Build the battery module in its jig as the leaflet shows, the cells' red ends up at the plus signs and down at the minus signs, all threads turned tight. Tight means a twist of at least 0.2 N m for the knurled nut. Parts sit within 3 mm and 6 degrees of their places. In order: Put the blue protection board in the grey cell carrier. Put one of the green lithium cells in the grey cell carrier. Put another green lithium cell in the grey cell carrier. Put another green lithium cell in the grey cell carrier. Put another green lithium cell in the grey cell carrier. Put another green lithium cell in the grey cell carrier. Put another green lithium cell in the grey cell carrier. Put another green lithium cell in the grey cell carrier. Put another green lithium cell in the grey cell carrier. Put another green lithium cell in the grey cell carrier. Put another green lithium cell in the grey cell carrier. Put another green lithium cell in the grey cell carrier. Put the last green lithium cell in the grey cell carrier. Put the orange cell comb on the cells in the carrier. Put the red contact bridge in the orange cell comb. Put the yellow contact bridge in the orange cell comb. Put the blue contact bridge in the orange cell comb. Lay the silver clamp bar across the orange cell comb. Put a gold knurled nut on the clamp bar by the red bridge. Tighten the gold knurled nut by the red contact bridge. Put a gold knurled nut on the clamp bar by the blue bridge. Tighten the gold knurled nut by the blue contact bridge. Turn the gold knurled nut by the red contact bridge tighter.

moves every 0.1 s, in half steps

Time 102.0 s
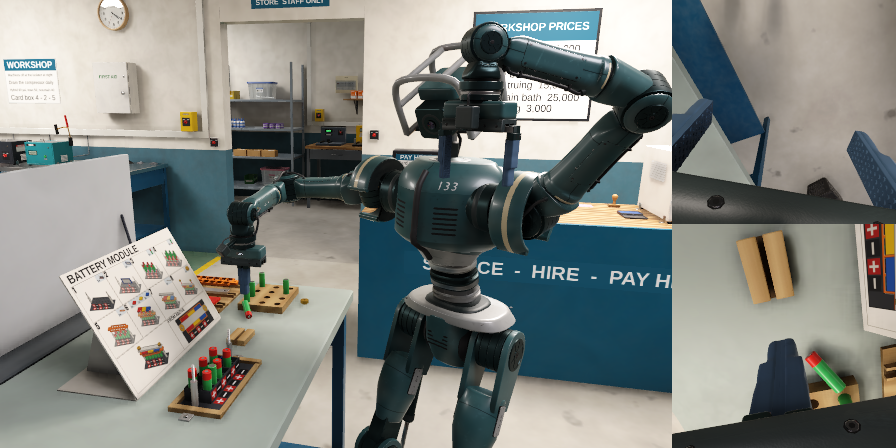C513 R440626570501600502402500521000e462565640 L561532462500600499569499428110e632499472

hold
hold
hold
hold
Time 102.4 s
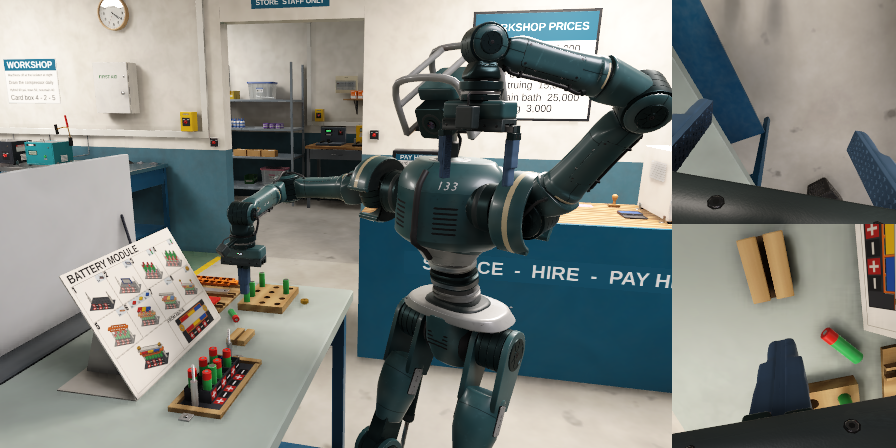C513 R440626570501600502402500521000e462565640 L561532462500600499569499428110e632499472

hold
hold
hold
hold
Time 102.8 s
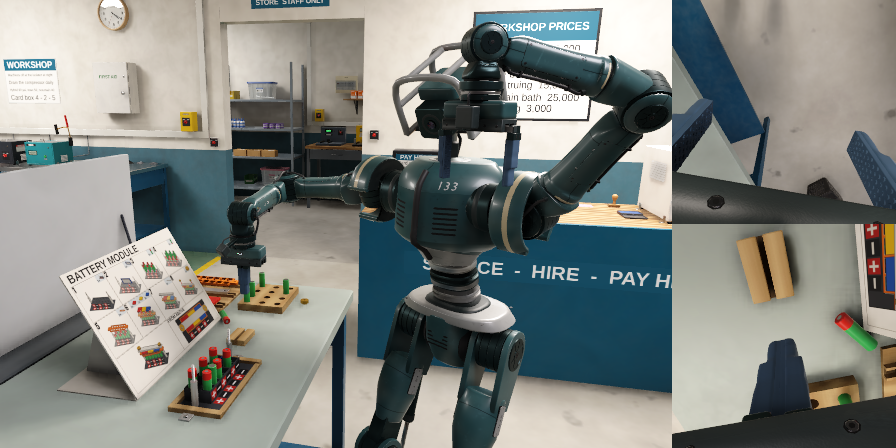C513 R440626570501600502402500521000e462565640 L561532462500600499569499428110e632499472

hold
R489512506500490500523
R477526515500476500500
R465542525500456500500
